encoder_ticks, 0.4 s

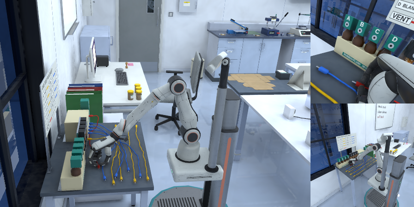R joints -3 12 123 99 21 -107, 654 146 2, 17 28 -94, 95 21 23, 0, tips 25 51 154, 26 79 158, 9 62 105, -14 57 94, -30 55 85. Torso joints 347. Base. Camera 560 1735 1109, -14 -91 -40, -99 13 4
2009,2187,3445,3169,2291,828,0,25,51,154,26,79,158,9,62,105,-14,57,94,-30,55,85,347,0,0,2048

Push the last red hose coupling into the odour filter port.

2029,2125,3466,3077,2266,955,0,25,57,152,27,73,154,9,62,100,-14,58,89,-30,56,80,347,0,0,2048
